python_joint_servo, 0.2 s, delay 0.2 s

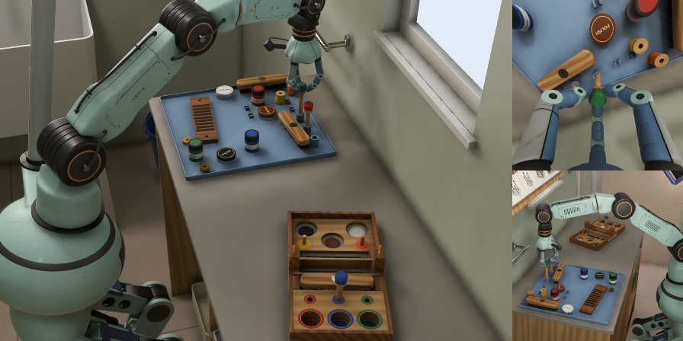R joints -20 39 52 -4 79 -13, 582 215 117, 0 0 -100, 83 56 0, 19, tips 0 -18 145, 15 9 145, -15 9 145. Torso joints 162. Base. Camera -55 -1416 1189, 24 75 -61, 95 -30 0
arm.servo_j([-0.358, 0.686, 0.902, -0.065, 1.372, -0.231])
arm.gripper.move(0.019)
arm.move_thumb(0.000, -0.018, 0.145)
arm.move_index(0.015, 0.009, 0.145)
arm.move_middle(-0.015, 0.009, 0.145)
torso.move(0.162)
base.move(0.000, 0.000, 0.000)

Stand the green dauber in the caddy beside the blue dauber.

arm.servo_j([-0.315, 0.507, 1.098, -0.057, 1.354, -0.273])
arm.gripper.move(0.005)
arm.move_thumb(0.000, -0.011, 0.142)
arm.move_index(0.007, 0.004, 0.141)
arm.move_middle(-0.007, 0.004, 0.141)
